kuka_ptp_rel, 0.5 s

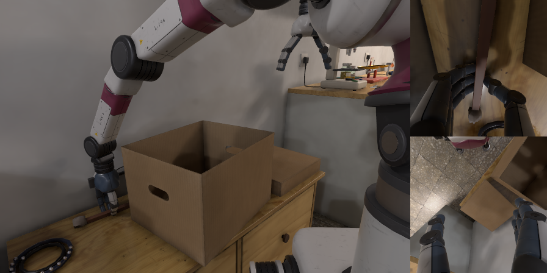R joints 152 -9 40 90 -24 -55 -38, 530 42 467, 0 0 -100, 0 100 0, 126, tips 0 -75 145, 23 74 147, 0 74 147, -23 74 147. L joints 76 52 14 40 15 -34 -23, 381 686 18, 0 0 -100, -74 -67 0, 13, tips 0 17 144, 23 -13 146, 0 -14 146, -23 -15 146. Torso joints 145. Camera -296 308 492, 95 7 -31, 7 -100 -3

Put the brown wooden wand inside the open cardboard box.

L: PTP_REL {A1 8.51, A2 2.34, A3 -4.38, A4 8.00, A5 -2.88, A6 2.63, A7 0.31}
L: GRIP(0.4)
